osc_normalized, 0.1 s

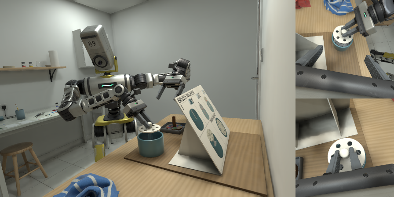R 486 195 141, 44 53 -72, 77 -64 0, 24. L 411 305 240, 35 -58 -73, -86 -51 -1, 110. Base. Camera 1194 105 375, -98 13 -16, 15 99 -9

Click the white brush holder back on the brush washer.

[-0.007, -0.011, 0.028, 0.000, 0.007, 0.000, 0.12, 0.000, 0.000, 0.000, 0.000, 0.000, 0.000, -1.00, 0.000, 0.000, 0.000]
